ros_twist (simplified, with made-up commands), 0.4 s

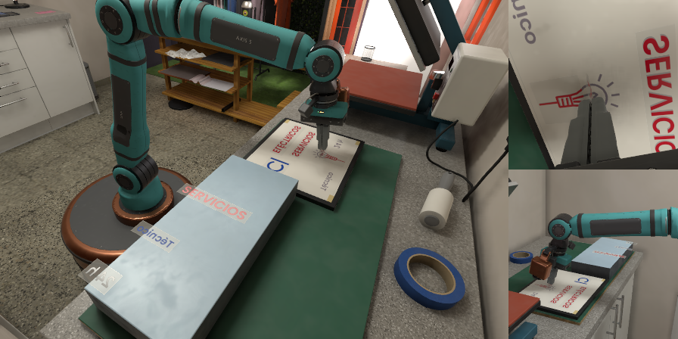R 758 -126 59, 18 -6 -98, -92 33 -19, 0. Camera 652 -794 474, -9 77 -63, 99 16 5

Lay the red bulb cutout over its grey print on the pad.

twist: {linear: {x: 0.001, y: 0.000, z: -0.002}, angular: {x: 0.00, y: 0.00, z: 0.00}}
gripper: {position: 0.040}
